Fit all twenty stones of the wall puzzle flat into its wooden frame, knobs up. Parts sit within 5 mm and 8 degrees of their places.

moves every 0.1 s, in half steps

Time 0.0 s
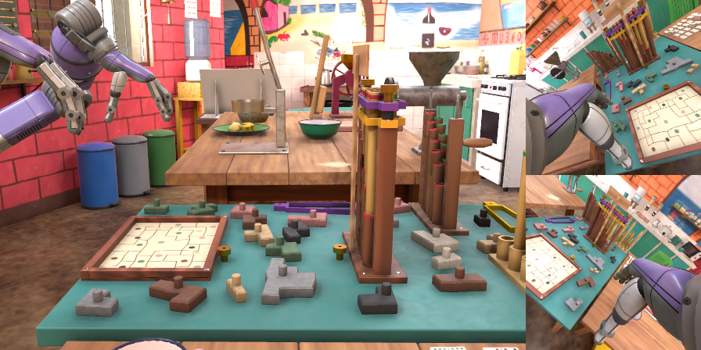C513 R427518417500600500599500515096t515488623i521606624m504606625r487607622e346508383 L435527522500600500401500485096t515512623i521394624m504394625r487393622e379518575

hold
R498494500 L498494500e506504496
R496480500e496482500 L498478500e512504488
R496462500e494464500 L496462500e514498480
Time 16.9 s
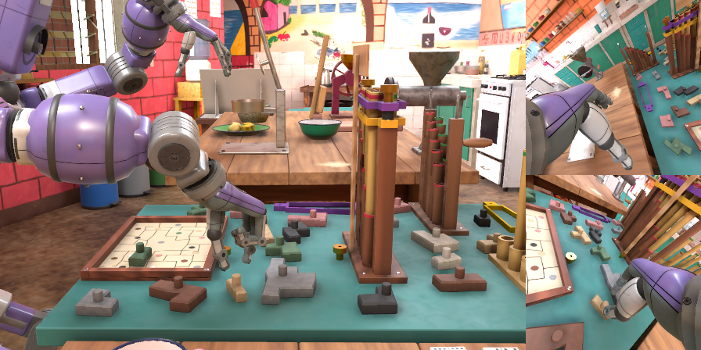C513 R490574441500600500578500562014t515526625i515567626m507544574r490540566e400520416 L465506570500600500403500477096t515512623i521394624m504394625r487393622e407507610

R500528500
R500528500
R500526500
R500518500
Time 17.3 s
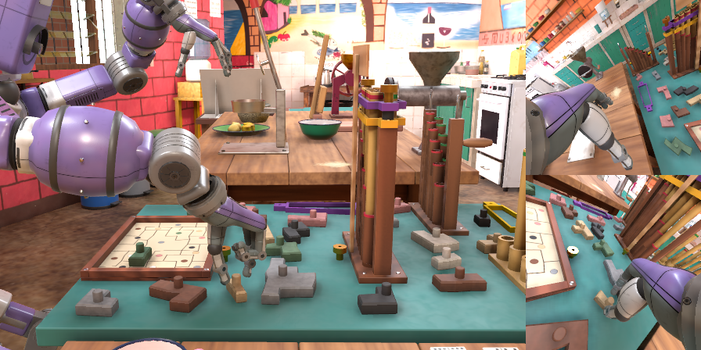C513 R490579441500600500578500562014t515526625i515567626m507544574r490540566e401521416 L465506570500600500403500477096t515512623i521394624m504394625r487393622e407507610

hold
hold
Rt500504500i500495500
Rt500507500i500493500
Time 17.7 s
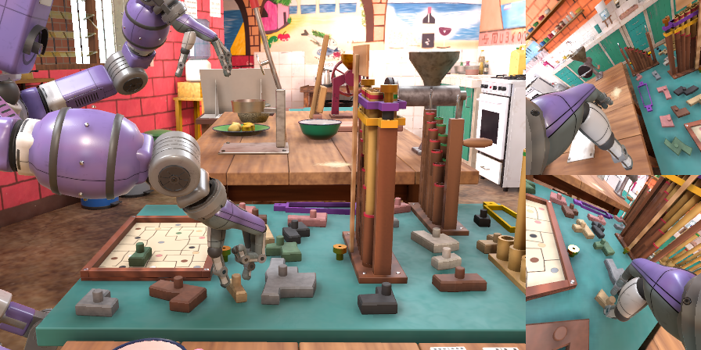C513 R490581441500600500578500562012t515528625i515565626m507544574r490540566e401521416 L465506570500600500403500477096t515512623i521394624m504394625r487393622e407507610

Ri500492500
Rt500506500i501492500
Rt500505500i501492500
Rt500501500i501496499
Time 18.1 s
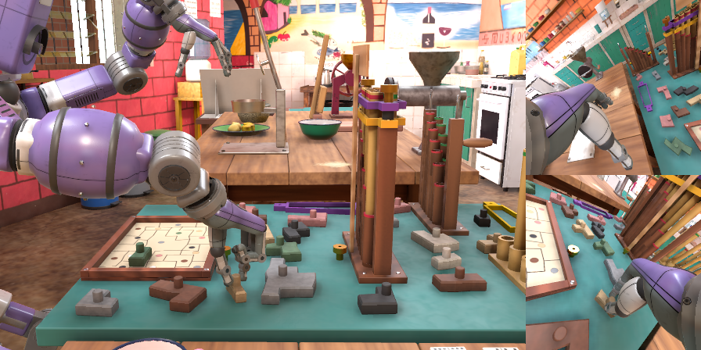C513 R490580441500600500578500562004t515532625i516559627m507544574r490540566e401521416 L465506570500600500403500477096t515512623i521394624m504394625r487393622e407507610

Rt500507498i501492497m500500499r500500499
Rt501512496i502488495m500500497r500500497
Rt502517494i502489494
Ri502490495m500500497r500500497
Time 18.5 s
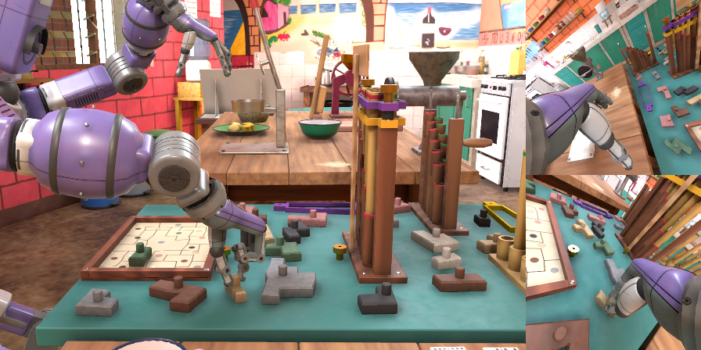C513 R490581441500600500578500562002t515533624i516557626m507544572r490540563e401521416 L465506570500600500403500477096t515512623i521394624m504394625r487393622e407507610

Rt502519495i503484495m500500497r500500497
Rt502516496i503482495m500500497
Ri503481494m500500497r500500497
R500498500
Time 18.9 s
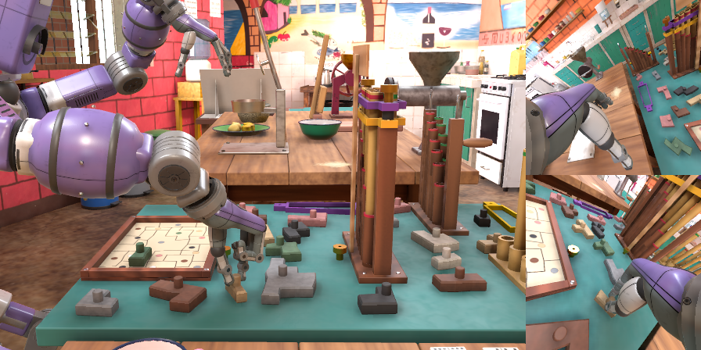C513 R490580441500600500578500562002t515534625i517558627m507544569r490540561e401521416 L465506570500600500403500477096t515512623i521394624m504394625r487393622e407507610

R500476500m500500497r500501497
R498448504500498500500
R484432530500488500500
R466434560500474500500m500500497r500501498
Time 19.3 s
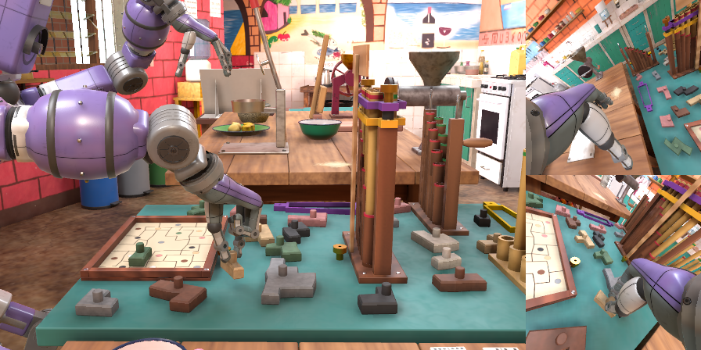C513 R488570445500600501575500567002t515534625i517557627m507544566r490541558e399520416 L465506570500600500403500477096t515512623i521394624m504394625r487393622e407507610

R449458588500462500500
R437482606500456500500
R435496612500454500500t503517495m500501499r500502499
R433498612500452502500
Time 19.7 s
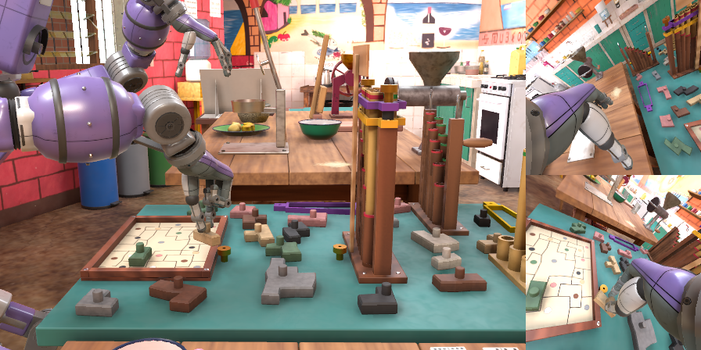C513 R474566467500600500550500587002t515534625i517557627m507545563r490543556e397519415 L465506570500600500403500477096t515512623i521394624m504394625r487393622e407507610

R433500616500450502500
R433500616502452502500e524488514
R433500616502452500500
R433502614502452500500
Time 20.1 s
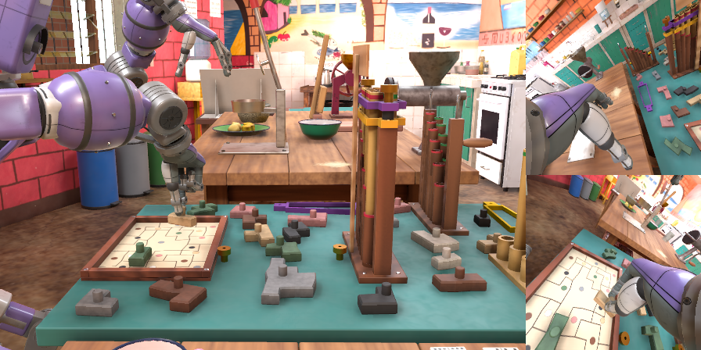C513 R460566490501600499517500599002t515534625i517557627m507545563r490544555e402516418 L465506570500600500403500477096t515512623i521394624m504394625r487393622e407507611

R433502616502452502500
R435502612502454502500
R439508604502456502500
R447516592502460500500
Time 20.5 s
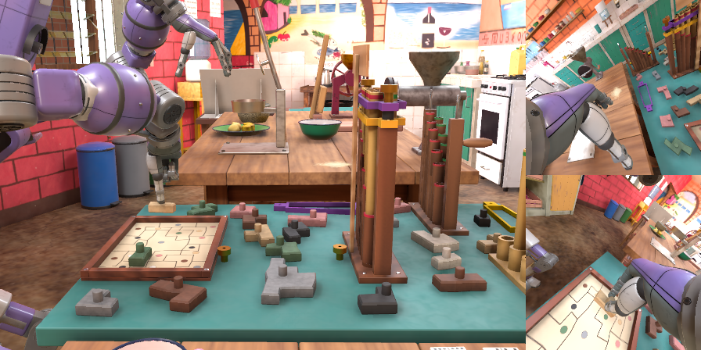C513 R447567510500600500487500599002t515534625i517557627m507545563r490544555e412509427 L465506570500600500403500477096t515512623i521394624m504394625r487393622e407507610

R468528560502474500500
R484536528
R496526508500498502500
Rt504517495
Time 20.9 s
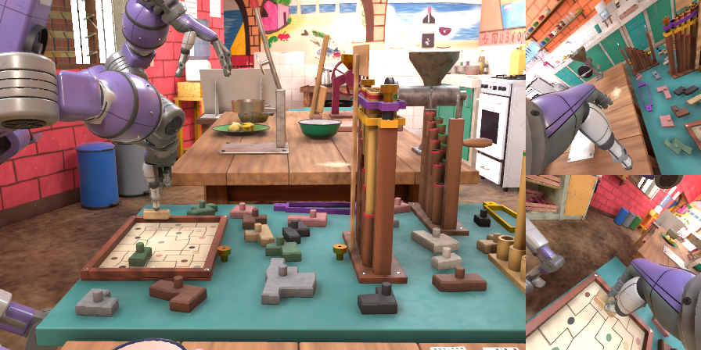C513 R443573518499600500475500597002t515534625i517557627m507545563r490544555e418508433 L465506570500600500403500477096t515512623i521394624m504394625r487393622e407507611

R500500500502500500500
hold
hold
hold
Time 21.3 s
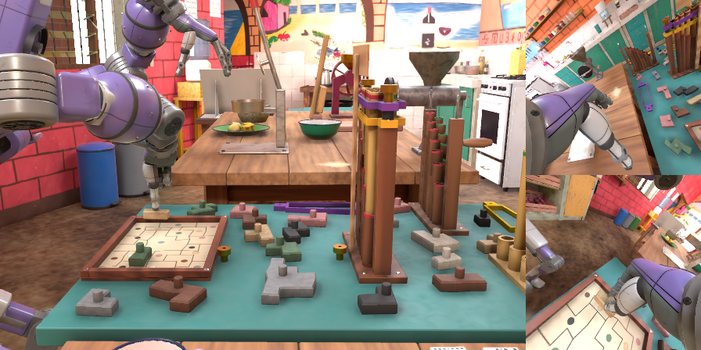C513 R443573519499600501475499597002t516534625i517557627m507545563r490544555e418509433 L465506570500600500403500477096t515512623i521394624m504394625r487393622e407507611

R504502502500496506500
R506506502500492512500
R506510502
R502510502
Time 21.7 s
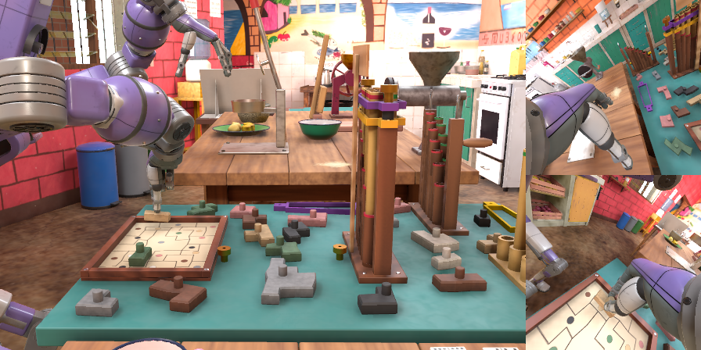C513 R443574519494600500472498596002t517534625i517557627m507545563r490544555e420510435 L465506571500600500403500477096t515512623i521394624m504394625r487393622e407507611

R500510500500500500500
R500512500
R500512500
R500510500
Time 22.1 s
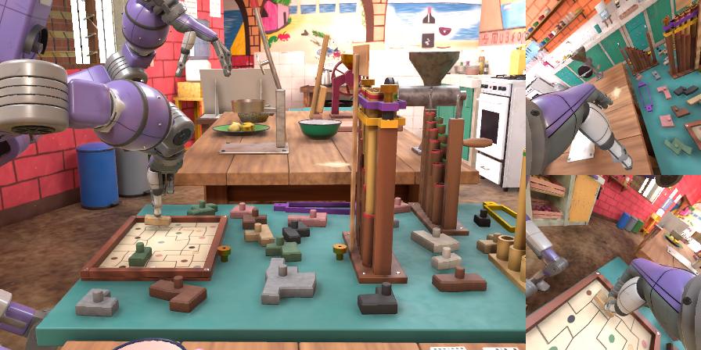C513 R443576519494600500472498596002t517534625i517557627m507545563r490544555e420511435 L465506570500600500403500477096t515512623i521394624m504394625r487393622e407507611

R500510500
R500512500
R500512500
hold
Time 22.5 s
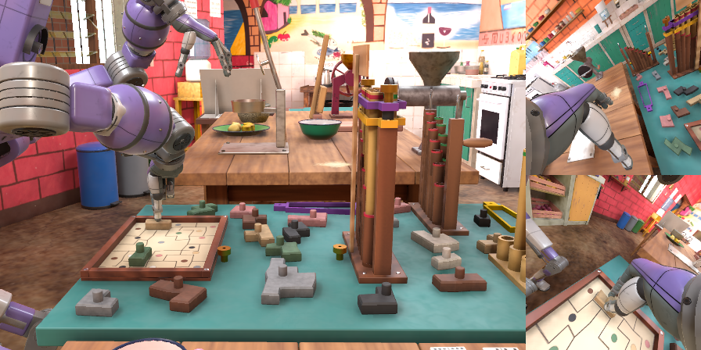C513 R443579519494600500472498596002t517534625i517557627m507545563r490544555e421512435 L465506570500600500403500477096t515512623i521394624m504394625r487393622e407507611

hold
hold
R500502500t502513496i501487496
Rt500504499i500496499
Rt500499500i500501500
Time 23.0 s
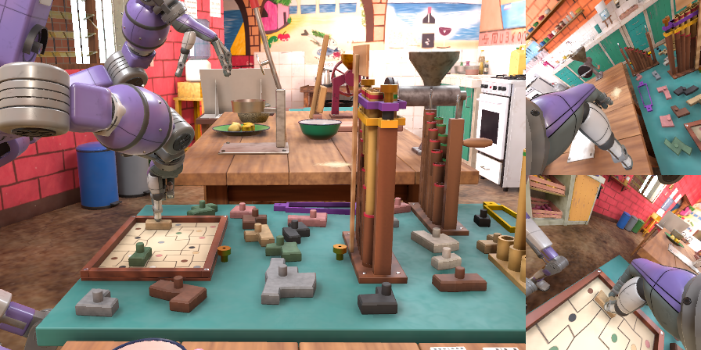C513 R443579519494600500472498596003t516533625i516558627m507545563r490544555e421512435 L465506570500600500403500477096t515512623i521394624m504394625r487393622e407507611

Rt500498500
Rt500498500i500501500
Rt500498500i500502500
Rt500495499i499507499m500500502r500499502
Rm500501504r500499505
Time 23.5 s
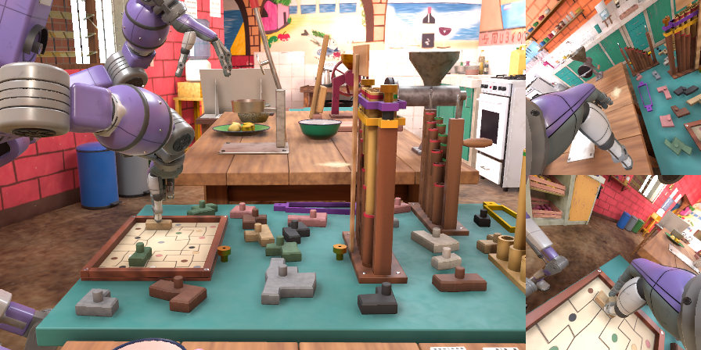C513 R443579519494600500472498596007t516531625i517560627m507545563r490544555e421512435 L465506570500600500403500477096t515512623i521394624m504394625r487393622e407507611

Rt499498499i499504498m500500505r500499505
Rt499501500m500498508r500499505
Rt499502500i499499500m500498506r500499505
Rm500500503r500499504
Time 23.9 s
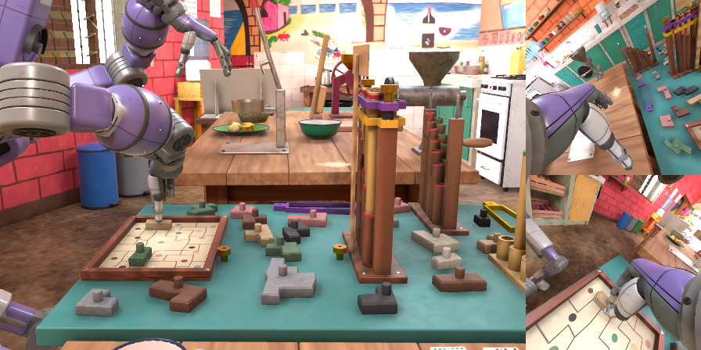C513 R443579519494600500472498596011t515529625i516565625m507543571r490542562e421512435 L465506570500600500403500477096t515512623i521394624m504394625r487393622e407507611

Rm499500502r500499504
Rt500501500m499500502r500499502
hold
R500496500
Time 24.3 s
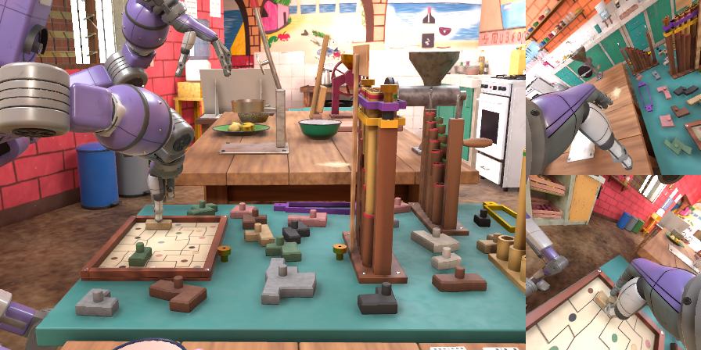C513 R443579519494600500472498596009t515530625i515564626m506543574r490540566e421512435 L465506570500600500403500477096t515512623i521394624m504394625r487393622e407507611

R502480502m500500501
R506462508t500498500i500501500
R524458534500504498500t500496500i500503500
R544464562500508496500
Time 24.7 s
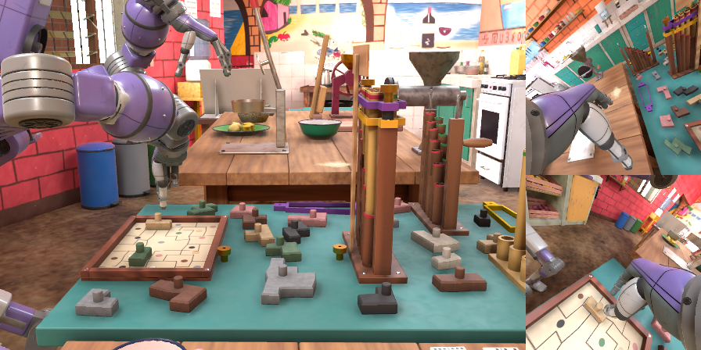C513 R447572524495600501474498597012t515528625i515566626m506543574r490540566e422509438 L464506570500600500403500477096t515512623i521394624m504394625r487393622e407507611

R560480582498512496500
R563492590498514494500e550502580
R559502586500512494500e546518574
R552508572502510494500e536522562
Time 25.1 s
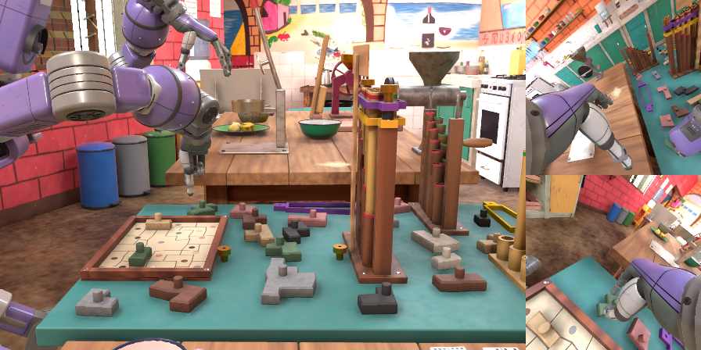C513 R459570542498600500482500598014t515526625i515567626m506544574r490540566e431508454 L465506571500600500403500477096t515512623i521394624m504394625r487393622e407507611

R538514550502508496500e524520544
R524520532500506496500
R512514514
hold
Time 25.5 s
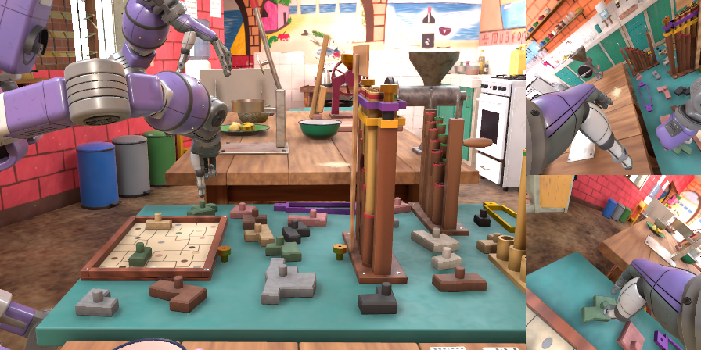C513 R464573548500600500485500599014t515526625i515567626m506544574r490540566e435511462 L465506570500600500403500477096t515512623i521394624m504394625r487393622e407507610

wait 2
R500500500
R500502500
R500510500
R500520500
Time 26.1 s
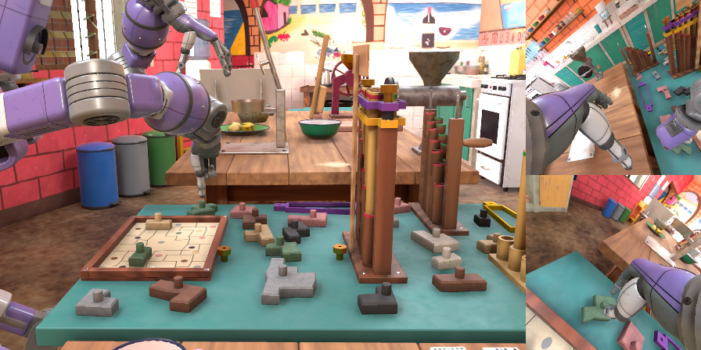C513 R464574548500600500485500599014t515526625i515567626m506544574r490540566e435511461 L465506570500600500403500477096t515512623i521394624m504394625r487393622e407507610

R500526500
R500528500
R500524500
R500518500
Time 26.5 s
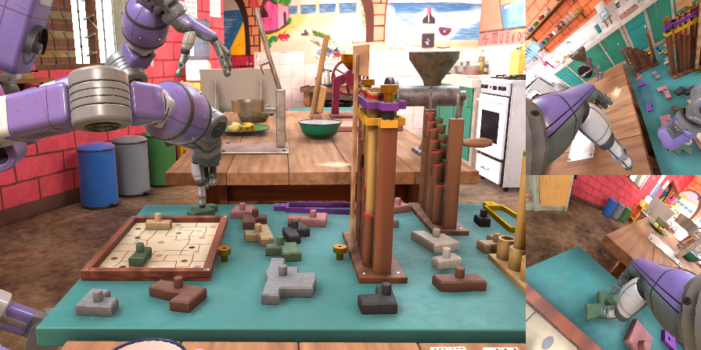C513 R464579548500600500485500599014t515526625i515567626m506544574r490540566e436514462 L465506570500600500403500477096t515512623i521394624m504394625r487393622e407507610

hold
hold
hold
Rt500507500i500493500
hold
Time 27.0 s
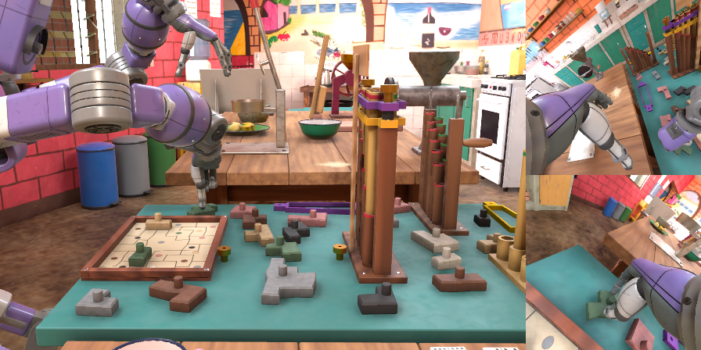C513 R464581548500600500485500599013t515527625i515566626m506544574r490540566e436514462 L465506570500600500403500477096t515512623i521394624m504394625r487393622e407507610

Ri501492500
Rt500505500i501492500
Rt500505500i501492500
Rt500502499i501495498
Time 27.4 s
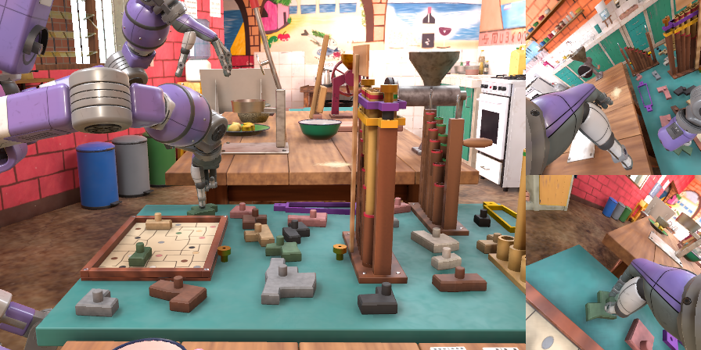C513 R464580548500600500485500599003t515533625i516559627m506543574r490540566e436514462 L465506570500600500403500477096t515512623i521394624m504394625r487393622e407507610

Rt500507497i501491496m500500498r500500499
Rt501513495i502488494m500500497r500500497
Rt501515495i502487495
Rm500500497r500500497
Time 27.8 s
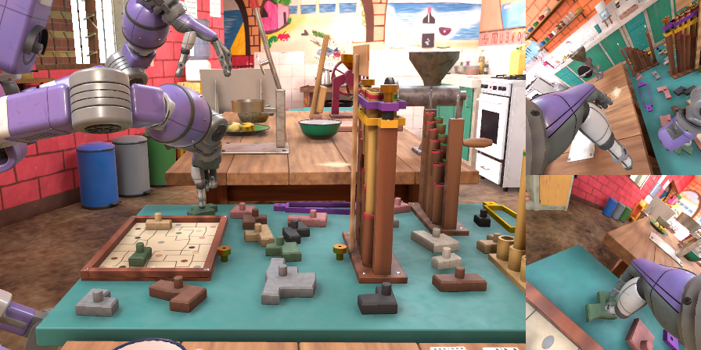C513 R464581548500600500485500599002t515533624i516557626m506544572r490540563e436514462 L465506570500600500403500477096t515512623i521394624m504394625r487393622e407507610

Rm500500497r500500497
Rm500500497
Rm500500497r500500497
R500488500
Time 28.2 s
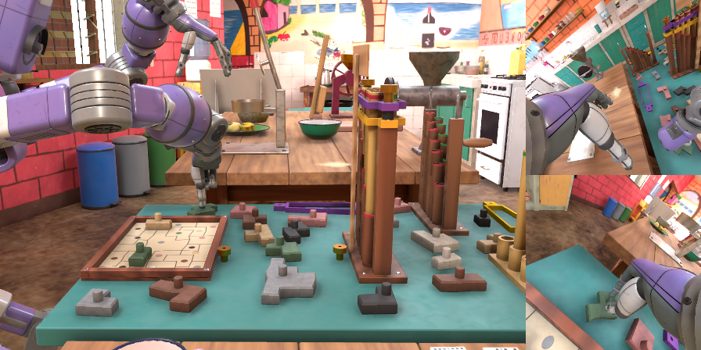C513 R464581548500600500485500599002t515533624i516557626m506544569r490541560e436514462 L465506570500600500403500477096t515512623i521394624m504394625r487393622e407507610

R500468500m500500497r500501497
R498444492500494500500
R494428476500484500500t502514496m500500497r500501498
R488434454500468500500
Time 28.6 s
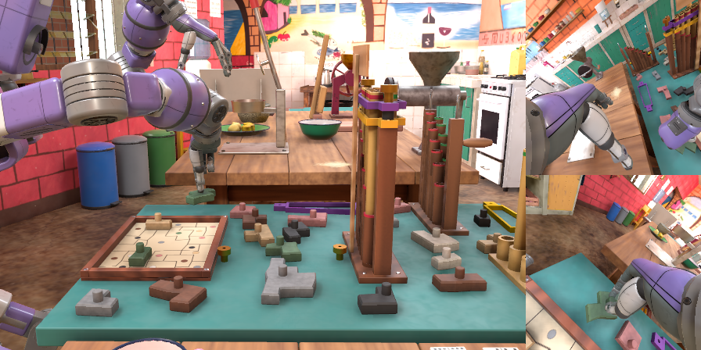C513 R463571546500600500480500598002t515533624i516557626m506544566r490542557e434511460 L465506571500600500403500477096t515512623i521394624m504394625r487393622e407507610

R482464436500454500500m500500497r500501499
R480488422500444502500
R480498418498442502500
R478500418498442500500
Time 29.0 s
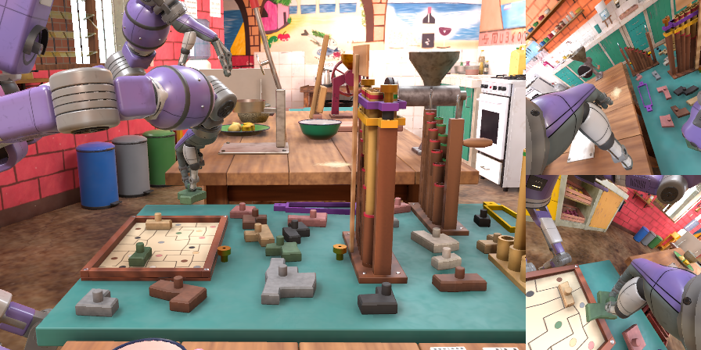C513 R459566529500600500442500581002t515534624i516558626m506544563r490542556e432513453 L465506570500600500403500477096t515512623i521394624m504394625r487393622e407507610

R476500418500440500500
R478506422500442502500
R482514432498450502500
R488526452498466500500
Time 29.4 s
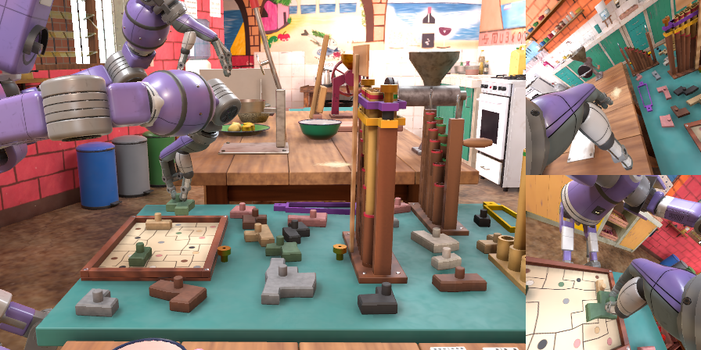C513 R455568513500600501416500554002t515534624i516558626m506544563r490542556e431516449 L465506570500600500403500477096t515512623i521394624m504394625r487393622e407507610

R494534476498482500500
R498530492
R498516500
hold
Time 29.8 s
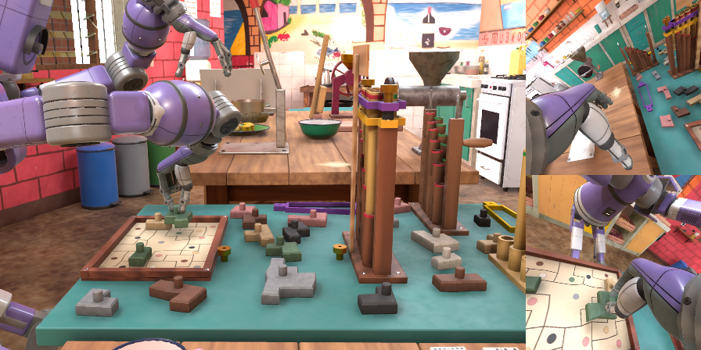C513 R455573511500600500413500550002t515534624i516558626m506544563r490542556e431518448 L465506570500600500403500477096t515512623i521394624m504394625r487393622e407507610

hold
hold
R502500500
R502502500496498500500
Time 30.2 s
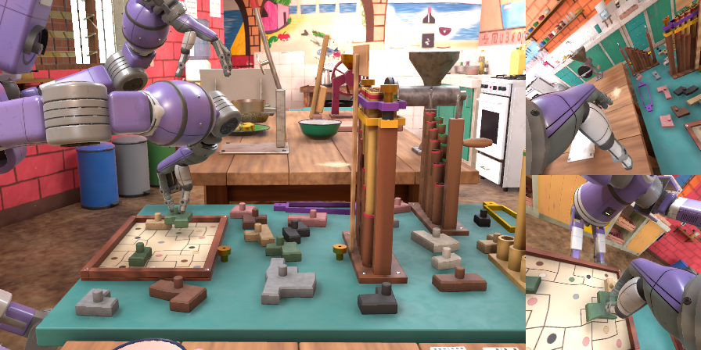C513 R455573511500600500413500550002t515534624i516558626m506544563r490542556e431518448 L465506570500600500403500477096t515512623i521394624m504394625r487393622e407507610

R500506500
R500508500
R500510500
R500510500
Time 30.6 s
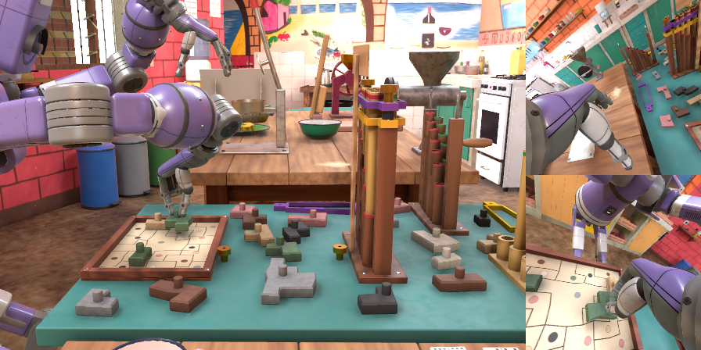C513 R455575511500600498413501549002t515534624i516558626m506544563r490542556e431519449 L465506570500600500403500477096t515512623i521394624m504394625r487393622e407507610

R500510500
R500510500
R500510500
R498512500
